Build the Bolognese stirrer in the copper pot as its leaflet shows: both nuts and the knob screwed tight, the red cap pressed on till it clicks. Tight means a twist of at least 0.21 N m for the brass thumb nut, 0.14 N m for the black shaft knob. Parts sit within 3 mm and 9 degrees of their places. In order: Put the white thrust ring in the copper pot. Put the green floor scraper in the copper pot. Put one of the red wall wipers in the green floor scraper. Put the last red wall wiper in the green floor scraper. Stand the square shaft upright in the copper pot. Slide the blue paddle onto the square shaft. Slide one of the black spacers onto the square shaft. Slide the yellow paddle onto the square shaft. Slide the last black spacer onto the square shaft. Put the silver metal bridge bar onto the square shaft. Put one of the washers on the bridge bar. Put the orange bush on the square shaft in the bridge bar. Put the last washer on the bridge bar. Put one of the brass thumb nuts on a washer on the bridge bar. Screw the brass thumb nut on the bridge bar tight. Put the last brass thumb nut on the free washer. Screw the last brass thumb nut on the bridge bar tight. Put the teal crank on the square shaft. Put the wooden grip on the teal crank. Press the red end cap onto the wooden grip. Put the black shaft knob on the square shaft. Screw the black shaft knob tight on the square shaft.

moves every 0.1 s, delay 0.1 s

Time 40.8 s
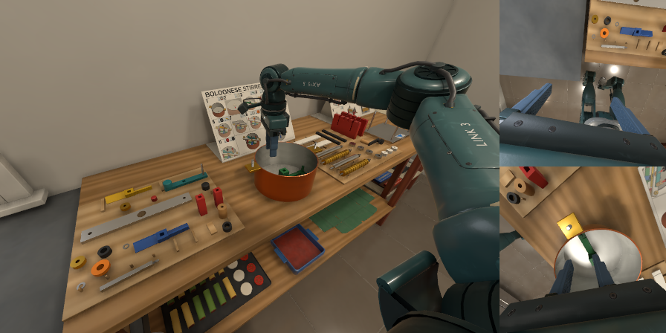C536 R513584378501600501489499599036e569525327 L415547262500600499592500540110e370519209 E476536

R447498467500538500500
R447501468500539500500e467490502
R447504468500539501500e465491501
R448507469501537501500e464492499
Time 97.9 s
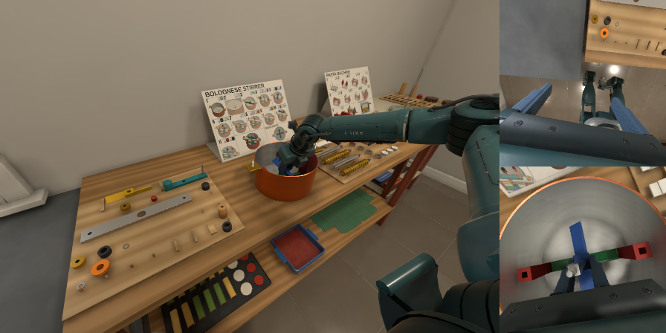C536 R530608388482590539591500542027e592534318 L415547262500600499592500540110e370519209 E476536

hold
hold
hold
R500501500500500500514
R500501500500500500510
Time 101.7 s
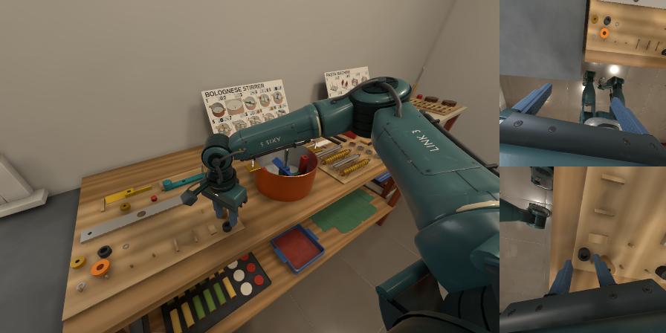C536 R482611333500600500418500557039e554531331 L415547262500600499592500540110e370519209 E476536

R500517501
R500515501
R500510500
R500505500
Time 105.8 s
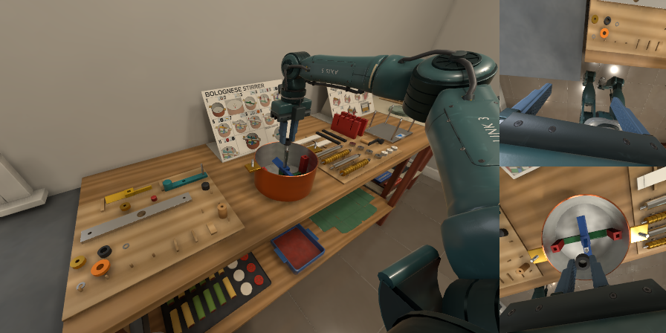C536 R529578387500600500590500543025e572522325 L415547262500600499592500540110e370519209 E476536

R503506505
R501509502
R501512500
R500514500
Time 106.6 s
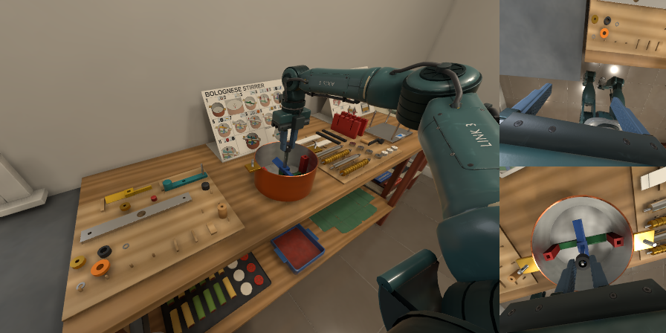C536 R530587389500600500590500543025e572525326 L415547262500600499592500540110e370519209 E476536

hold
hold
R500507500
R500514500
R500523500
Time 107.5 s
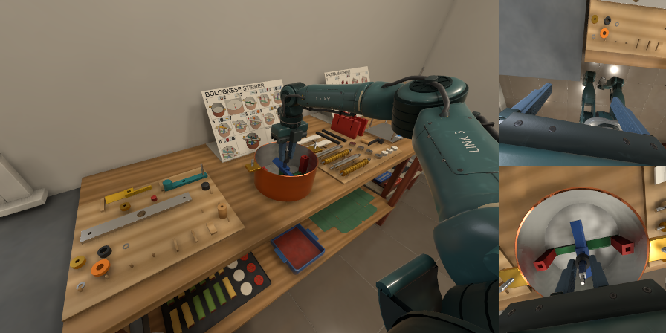C536 R530598389500600500590500543025e572530327 L415547262500600499592500540110e370519209 E476536

R499512500
R499506500
hold
hold
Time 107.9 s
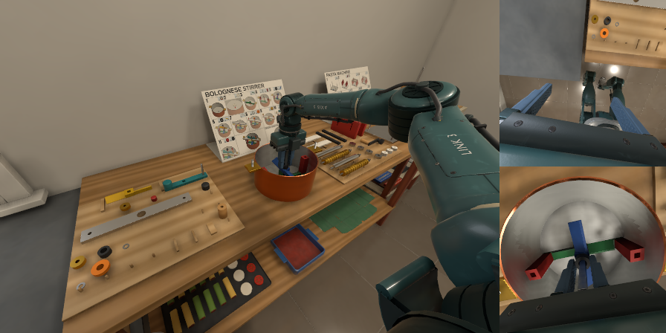C536 R530604389500600500590500543025e571532328 L415547262500600499592500540110e370519209 E476536

hold
hold
R500501500500500500515
R500501500500500500511
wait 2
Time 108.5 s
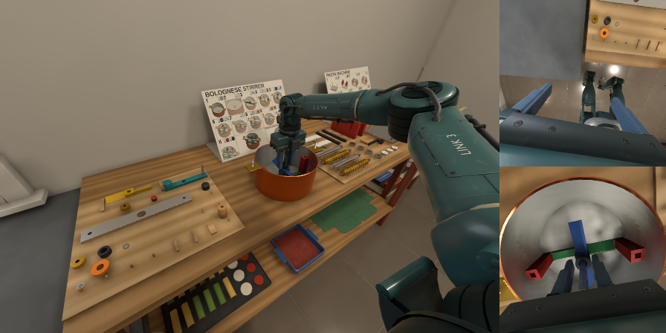C536 R530604389500600500590500543036e571532328 L415547262500600499592500540110e370519209 E476536

hold
hold
R500490500
R500479500
R500466500
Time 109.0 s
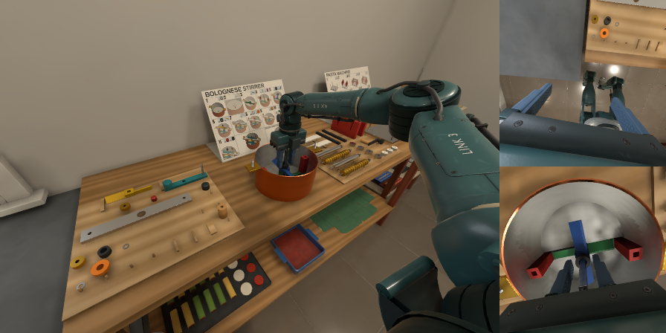C537 R530602389500600500590500543036e571531328 L415547262500600499592500540110e370519209 E476536

R500458500
R502453501
R504454502
R511464506
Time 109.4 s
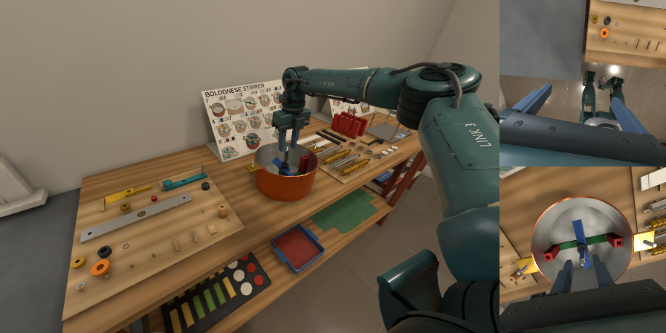C536 R530587389500600500590500543036e572525326 L415547262500600499592500540110e370519209 E476536

R517476509
R517491509
R513500506
R507503503
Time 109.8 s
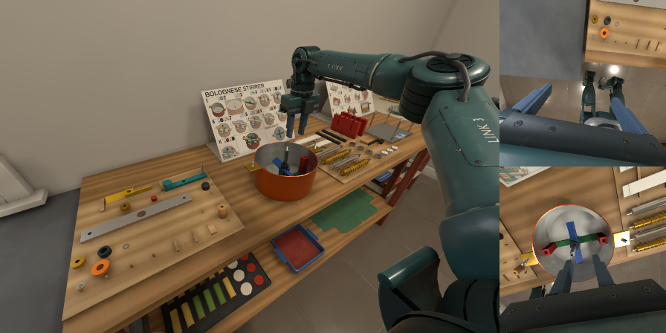C536 R536576392500600500590500543036e571522325 L415547262500600499592500540110e370519209 E476536

hold
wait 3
B500500501
B500500506
B500500515
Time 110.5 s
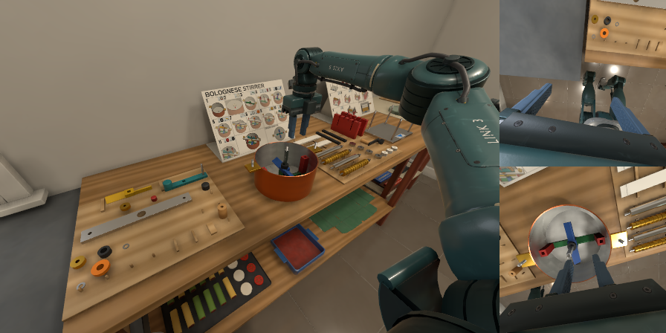C536 R538576393500600500590500543036e572523325 L415547262500600499592500540110e370519209 E476536

B500500526
B500500537
B500500547
B500500556
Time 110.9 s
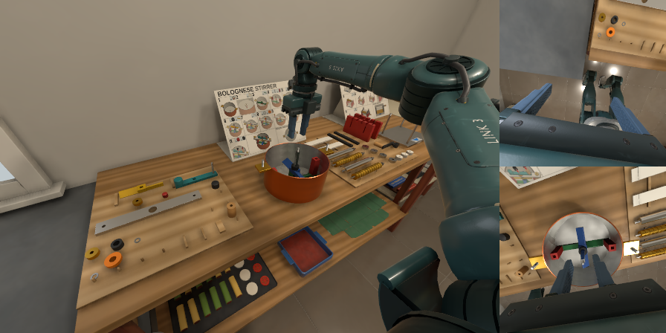C536 R538576393500600500590500543036e572523325 L415547262500600499592500540110e370519209 E476536

B500500563
B500500570
B500500575
B500500579
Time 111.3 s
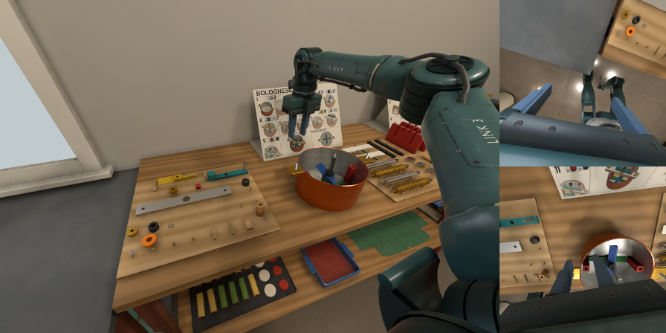C536 R538576393500600500590500543036e572523325 L415547262500600499592500540110e370519209 E476536

B500500581
B500500582
B500500581
B500500578
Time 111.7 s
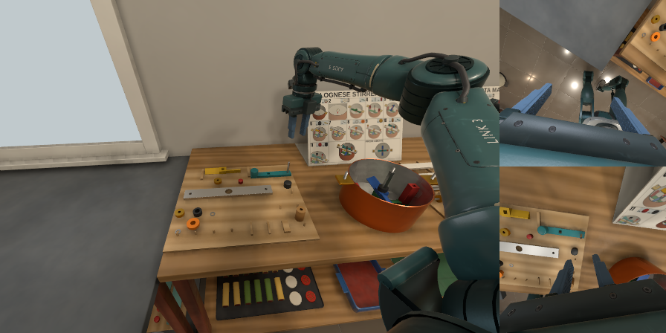C536 R538576393500600500590500543036e572523325 L415547262500600499592500540110e370519209 E476536

B500500574
B500500569
B500499562
B500499554
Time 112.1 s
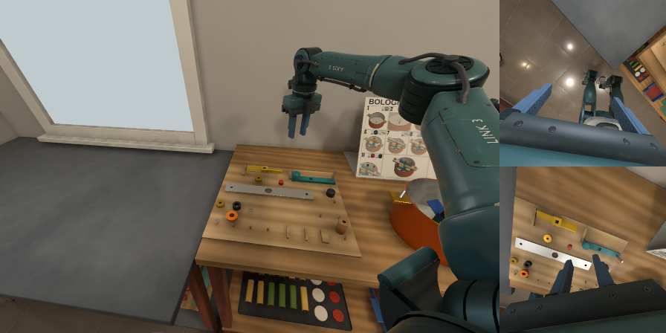C536 R538576393500600500590500543036e572523326 L415547262500600499592500540110e370519209 E476536

B500500545
B501500535
B501500524
B500500513
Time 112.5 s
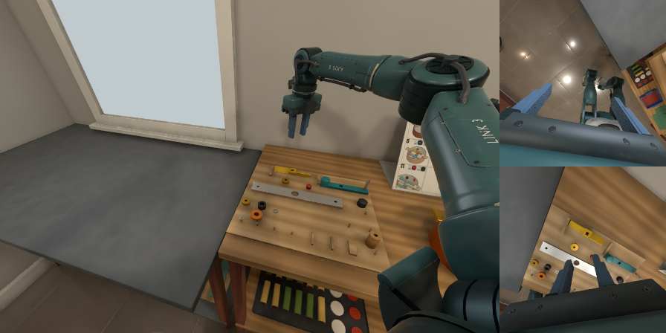C536 R538576393500600500590500543036e572523326 L415547262500600500592500540110e370519209 E476536

hold
R500500500
hold
hold
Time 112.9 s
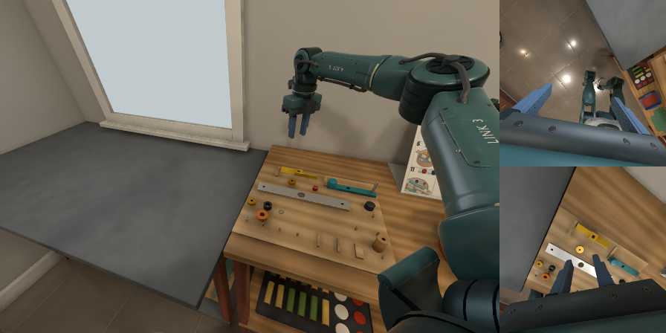C536 R538576393500600500590500543036e572523326 L415547262500600499592500540110e370519209 E476536

hold
R503509501500496500500
R506520503500491500506
R509532505500480500500
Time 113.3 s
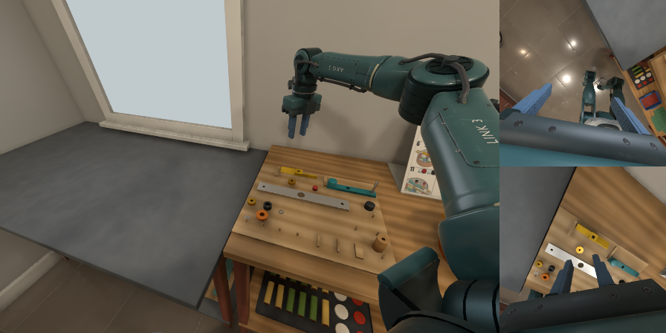C536 R538577393500600500589500545036e572523326 L415547262500600499592500540110e370519209 E476536

R510539505500470500500
R512542505500465500500
R511541505500464500500
R510538505500469500500
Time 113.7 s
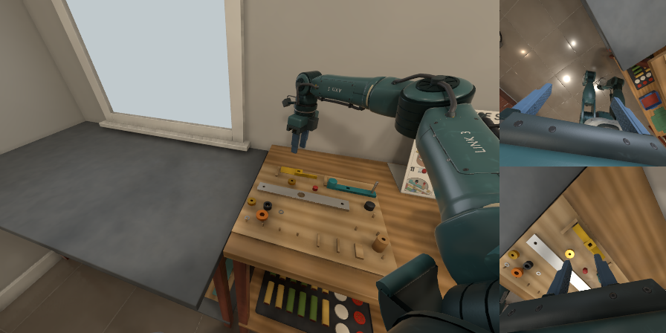C536 R542593395500600500566500575042e574531327 L415547262500600499592500540110e370519209 E476536

R508533504500476500500
R506525503500485501500
R503517502501492501500
R501509501
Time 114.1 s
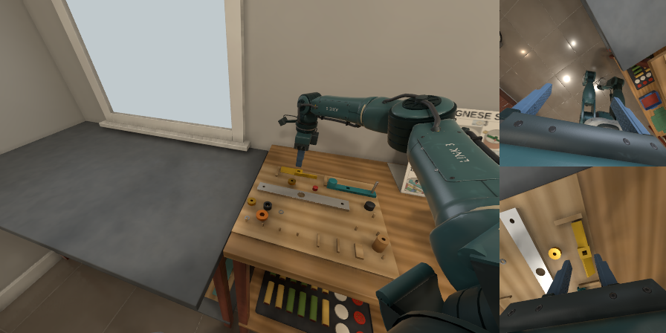C536 R546607396500600500535500594042e573538328 L415547262500600499592500540110e370519209 E476536

hold
hold
hold
R501507500
R502514501499500499500
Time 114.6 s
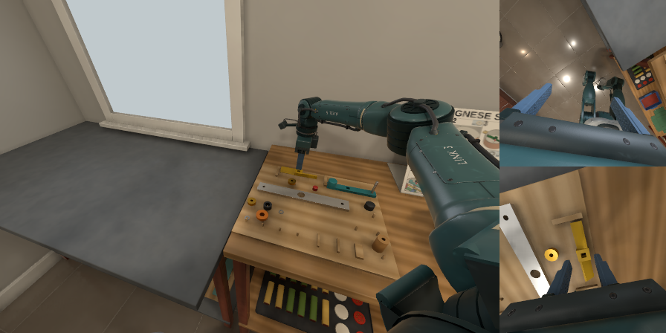C536 R546609397500600501533500595042e574539328 L415547262500600499592500540110e370519209 E476536

R502519501
R500519501
R500517500
R500512500
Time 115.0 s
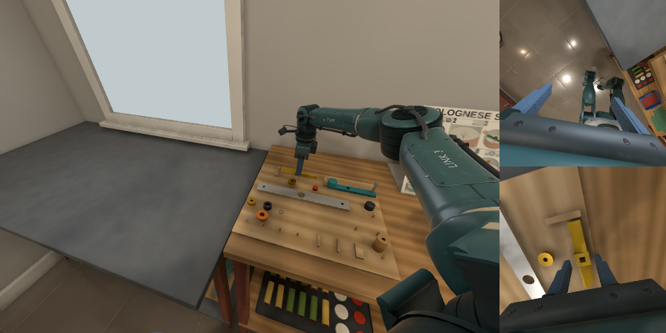C536 R547616397501600499533500595042e572543329 L415547262500600499592500540110e370519209 E476536

R500506500
hold
hold
R500500500500500500475
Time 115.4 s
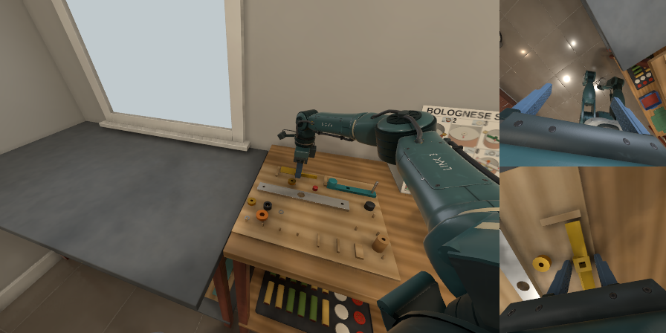C536 R547619397501600500533500595042e571544329 L415547262500600499592500540110e370519209 E476536

hold
hold
hold
hold
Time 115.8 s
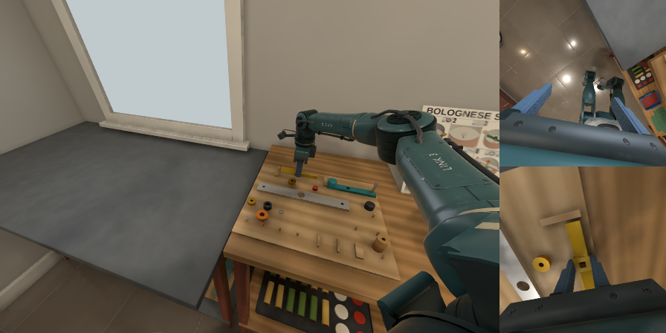C536 R547619397501600500533500595027e571544329 L415547262500600499592500540110e370519209 E476536

hold
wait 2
R502492499
R505482497
R511472494
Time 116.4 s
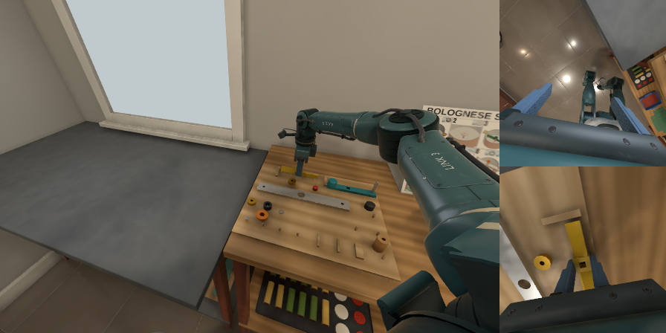C537 R547617396501600500533500595027e572544329 L415547262500600499592500540110e370519209 E476536

R518467491e523480490
R526463487e530478485
R530460484
R530462484
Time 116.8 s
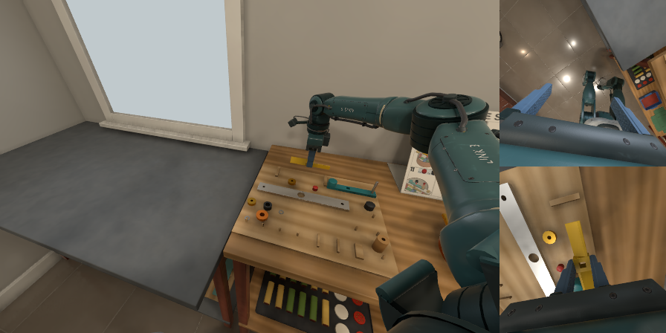C536 R556603392501600500532500595027e581536324 L415547262500600499592500540110e370519209 E476536

R528467486
R524474488
R520479490
R515486492
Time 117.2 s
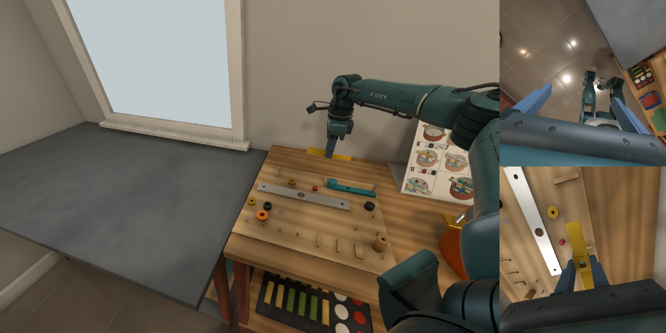C536 R567590387501600500533500595027e593532317 L415547262500600499592500540110e370519209 E476536

R511492494
R506497497
hold
hold
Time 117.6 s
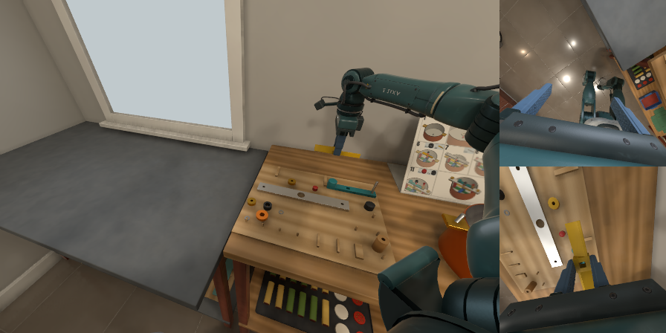C536 R571587385501600500533500595027e597531314 L415547262500600499592500540110e370519209 E476536

hold
B500500496
B500502486
B499504471
B499505456
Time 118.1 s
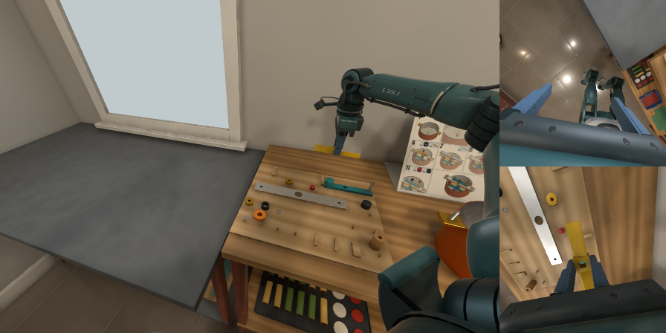C537 R571587385501600500533500595027e596531315 L415547262500600499592500540110e370519207 E476536

R501500500500500501500 B499506444
B499507435
R500500500 B498509429
B498509426
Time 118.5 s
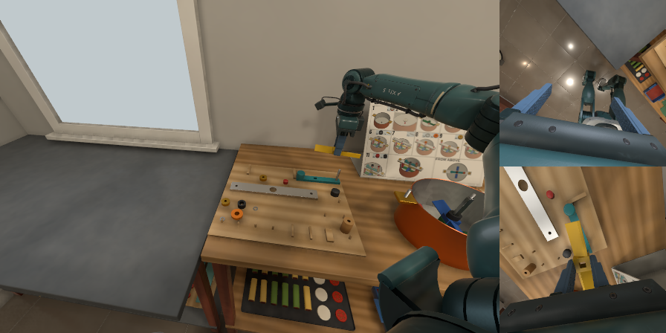C537 R571587385500600500533500595027e595531317 L415547262500600499592500540110e371519205 E476536

B499509427
B499508432
B499507440
B499505450
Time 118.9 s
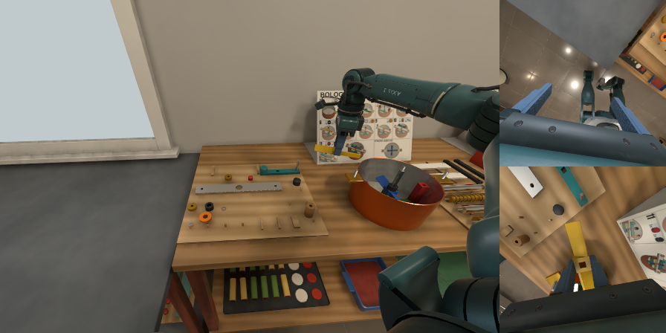C537 R571587385500600500533500595027e595531316 L415547262500600499592500540110e370519206 E476536

B499504463
B499502478
R500500500500500499500
hold
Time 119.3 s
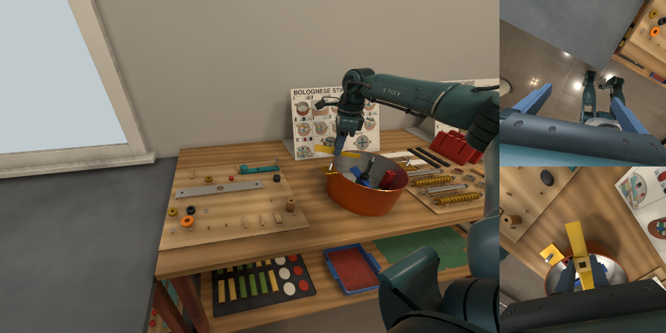C536 R571587385500600500533500595027e596531314 L415547262500600499592500540110e370519208 E476536

hold
hold
hold
R503490498500498500500
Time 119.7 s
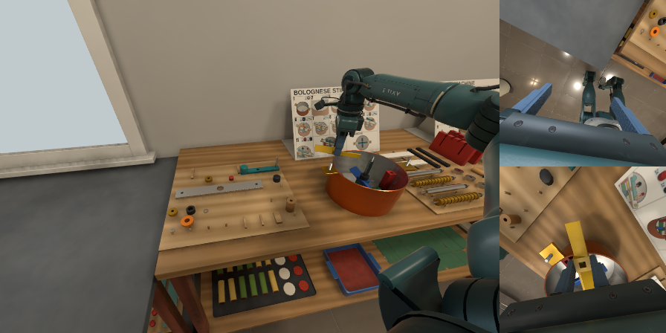C536 R571587385501600500533500595027e597531314 L415547262500600499592500540110e370519209 E476536

R507481495500495500500
R518477488500490500500
R530479481500486501500
R539486475499482501500
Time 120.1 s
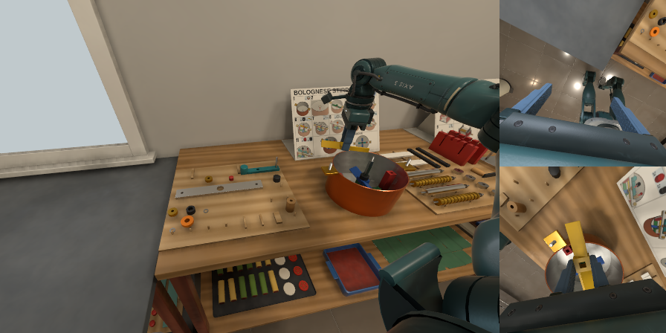C536 R576580381501600500523500597027e600530311 L415547262500600499592500540110e370519209 E476536

R542494473499481500500
R537500476499484500500
R530503481499488500500
R522506487499493500500
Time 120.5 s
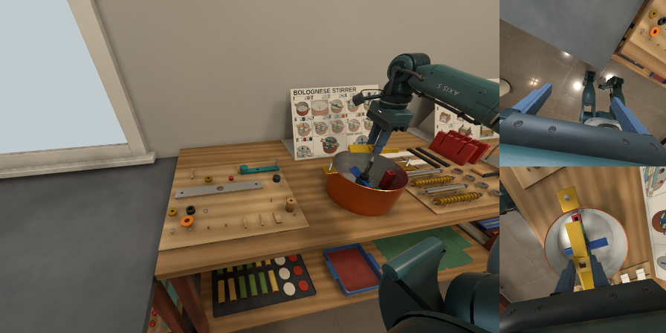C536 R592577371500600500498500600027e610535300 L415547262500600499592500540110e370519209 E476536

R514507492500497500500
R507504496
R502501498
hold
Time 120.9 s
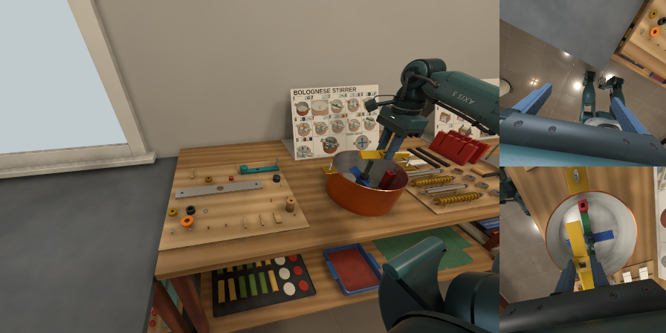C536 R598579368500600500494500600027e614539296 L415547262500600499592500540110e370519209 E476536

hold
R497501506
R494503512
R493503514
R494503511
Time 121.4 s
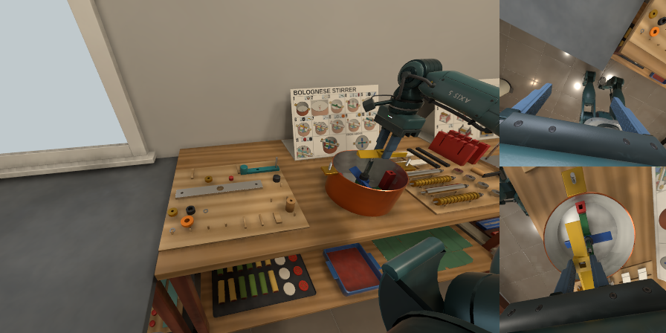C536 R596580370500600500494500600027e613538298 L415547262500600499592500540110e370519209 E476536

R496505506
R499508502
R500512500
R500514500
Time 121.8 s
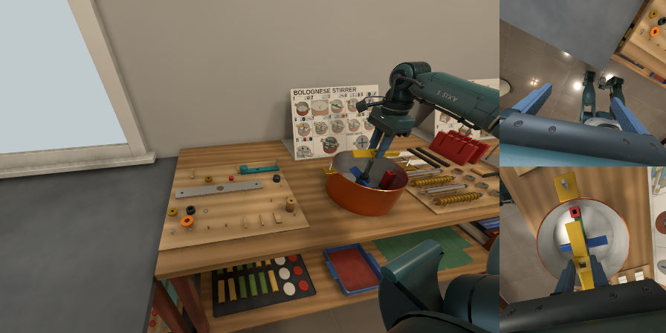C536 R595582373500600500494500600027e611537300 L415547262500600499592500540110e370519209 E476536

R500513500
R500510500
R500505500
hold
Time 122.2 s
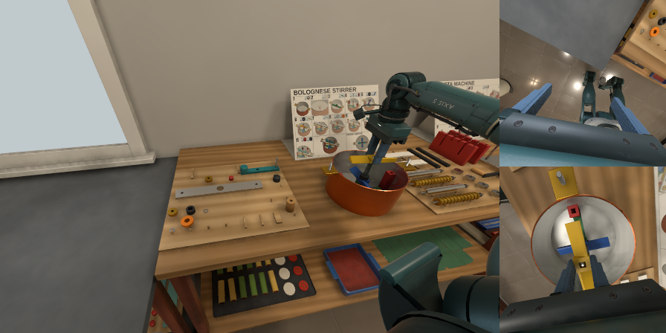C536 R595587373500600500494500600027e611538300 L415547262500600499592500540110e370519209 E476536

hold
R500508500
R500517500
R500525501
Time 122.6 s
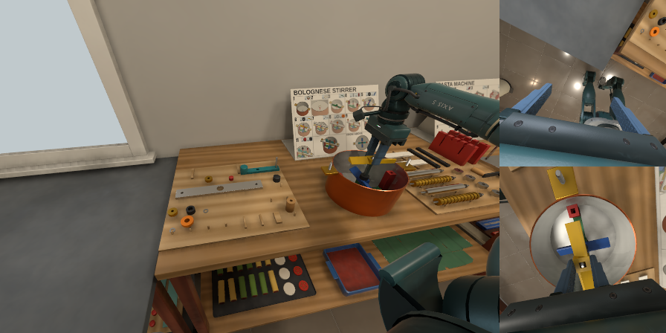C536 R595589373500600500494500600027e611538300 L415547262500600499592500540110e370519209 E476536

R500527501
R500523500
R500516500
R500508500
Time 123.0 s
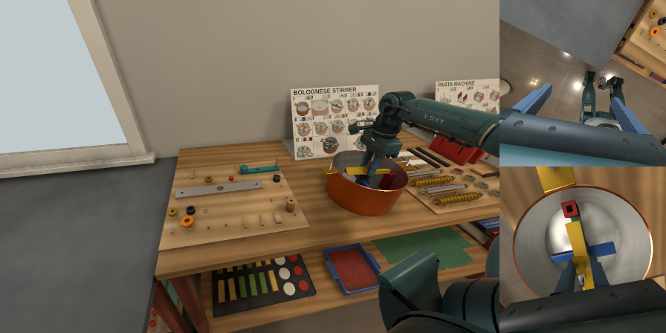C536 R595599373500600500494500600027e611540300 L415547262500600499592500540110e370519209 E476536

hold
hold
R500499500500501500514
R500499500500501500510
